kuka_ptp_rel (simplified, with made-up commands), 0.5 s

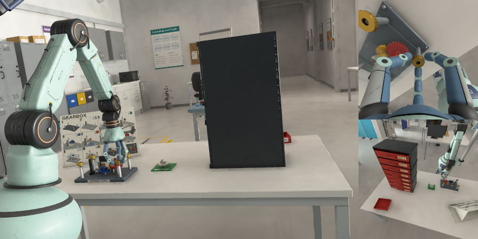R joints -18 22 119 -7 30 166, 374 130 93, 0 -1 -100, -79 -61 1, 32, tips 0 -24 147, 21 12 147, -21 12 147. Torso joints 205. Base. Camera -524 -1008 472, 75 64 -16, 63 -77 -12

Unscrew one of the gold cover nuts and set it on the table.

GRIP(6.3)
SET_thumb({thumb_x 0.0, thumb_y 14.0, thumb_z -5.6})
SET_index({index_x -15.7, index_y -8.9, index_z -7.7})
SET_middle({middle_x 15.1, middle_y -9.0, middle_z -7.6})
